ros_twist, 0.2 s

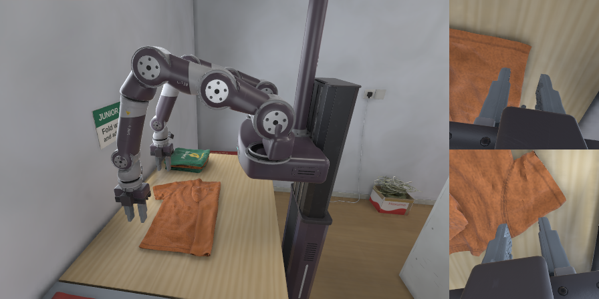R 505 -121 141, -1 -1 -100, 100 2 -1, 34. L 472 221 143, 0 0 -100, 100 0 0, 33. Base. Camera 133 761 647, 9 -91 -40, -99 -10 2

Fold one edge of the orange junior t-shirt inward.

right_twist: {linear: {x: 0.000, y: 0.004, z: -0.085}, angular: {x: 0.00, y: 0.00, z: 0.00}}
right_gripper: {position: 0.034}
left_twist: {linear: {x: -0.001, y: -0.003, z: -0.090}, angular: {x: 0.00, y: 0.00, z: 0.00}}
left_gripper: {position: 0.033}
cmd_vel: {linear: {x: 0.000, y: 0.000}, angular: {z: 0.00}}
